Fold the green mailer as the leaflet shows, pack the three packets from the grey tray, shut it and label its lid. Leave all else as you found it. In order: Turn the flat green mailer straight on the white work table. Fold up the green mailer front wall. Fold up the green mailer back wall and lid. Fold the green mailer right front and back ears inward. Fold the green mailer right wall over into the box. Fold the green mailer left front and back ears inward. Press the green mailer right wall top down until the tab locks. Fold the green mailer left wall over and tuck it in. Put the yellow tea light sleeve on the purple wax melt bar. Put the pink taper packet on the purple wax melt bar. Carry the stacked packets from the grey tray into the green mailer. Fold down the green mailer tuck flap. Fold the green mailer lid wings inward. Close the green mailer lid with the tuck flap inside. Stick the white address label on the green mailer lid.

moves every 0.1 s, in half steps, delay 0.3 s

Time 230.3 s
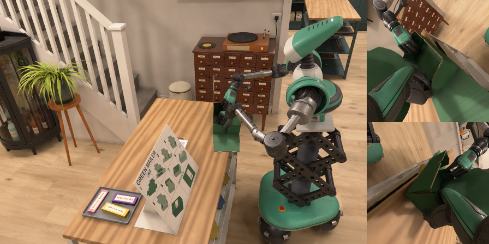C534 R553765680455588515486509401007t516541621i521562624m504563624r487563621l473564609e649727734 L543760620460592501485494401000t516462624i524450624m502449624r488449620l473447608e589718520

Rt503523489i499486495m500492497l500497500 Lt504471486i496515493m501510494
Ri499485495m500491497 Li498517491
hold
Rt503524488i500485495m501490497r500496499l500498500
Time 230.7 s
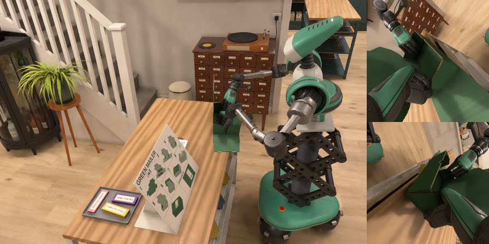C534 R553765680454588514486509401004t516542621i521561624m504562624r488562621l473564609e649727734 L543760621460592501485494401000t516461624i521448624m502449625r487448620l473447608e589718520

Ri500484494m501490496 Li499518490m503509495r501501500
hold
hold
Lm501511494
R499500501
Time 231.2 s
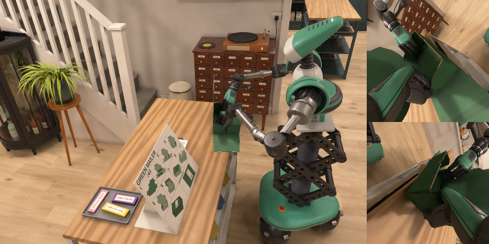C534 R553765680455588514486509401004t516542621i521560624m504561625r487561621l472560609e649727734 L543760620460592501485494401000t515461624i520449624m502448625r487448620l473447608e589718520

hold
Li499519490m503509495
hold
hold
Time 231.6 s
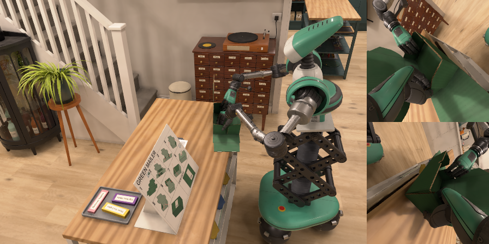C534 R553765680455588514486509401004t516542621i521560624m504561625r487561621l473560609e649727734 L543760620460592501485494401000t515461624i520449624m501449625r488448621l473447608e589718520

L500504497t502485495i499509496m501505498
L499500496t499500500i499500500m499500500r499500500
L499500493t500501500i499499500m499499500r500499500l500499500
L499500493i500498500m499499500r500498500l500498500
L500500494t501501499i500498500m500498499r500498500l500497500
L503500497t501501499i500497500m500498499r500497500l500497500
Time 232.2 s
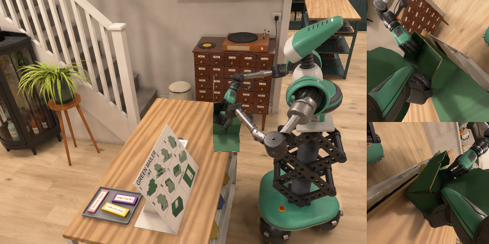C534 R553765680455588514486509401004t516542621i521560624m504561625r487561621l473560609e649728734 L543760620460592500485494401000t515462624i521449624m502448625r487448621l473447608e589718520

L517498495500496497500t501508500i500490501m500490500r500495500l499490501
Rm501489495r501496498l500498500 L533496491500492497500t500513500i500485501m501485501r500490500l499489501
L543494490500490494500t500510500i500488501m501489500r500493500l500491501
L546494490500490494500t500505500m502494500r500491501l500492500
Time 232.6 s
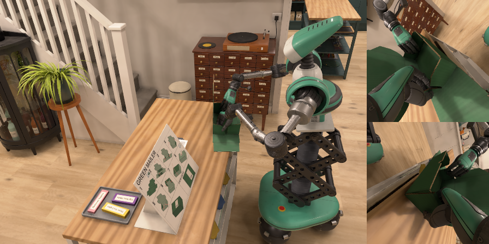C534 R553765680455588514486509401004t516542622i521560624m504561625r487561621l473560609e649727734 L543760619461592500485494401004t515464624i521446624m501445625r487444621l473444608e590718519

L544494489500490494500
L540496490500490497500
Ri499485494r500498500l500499500 L526498492500492497500
L511498498
